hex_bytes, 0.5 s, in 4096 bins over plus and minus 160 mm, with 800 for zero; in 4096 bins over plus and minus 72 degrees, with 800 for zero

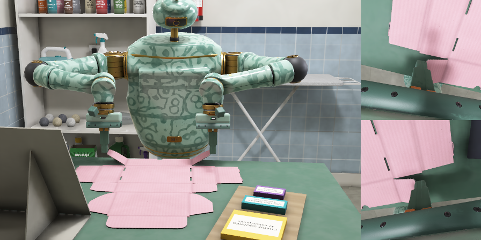R -251 447 1434, 1 99 -15, -100 1 2, 0. L 108 447 1425, 1 99 -14, -100 1 3, 0. Base. Camera 500, 0 24 97, 100 0 0

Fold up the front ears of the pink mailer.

7D79109568D5804800FFF7C770296672E800801FFF800800800
